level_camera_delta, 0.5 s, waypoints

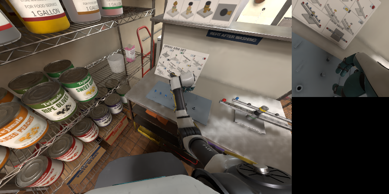R 291 543 523, 1 100 -1, 64 0 76, 25, tips 15 27 124, 24 67 125, 6 67 125, -10 40 66, -21 39 60. Base. Camera 1525, 0 76 66, 100 0 0

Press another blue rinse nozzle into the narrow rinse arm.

R406529527501461502501t500500500i500501500m500500500r500500500l500500499 B500501500
